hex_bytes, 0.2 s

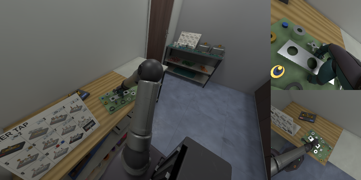R -141 652 625, -1 100 1, -59 -1 81, 60, tips 15 9 124, 23 84 125, 6 85 125, -10 40 66, -21 39 60. Base. Camera 677, 0 68 73, 100 0 0

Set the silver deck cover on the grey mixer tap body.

80080080080080080077A7FD8448038017BF8018017BF801800800800800800800800800800
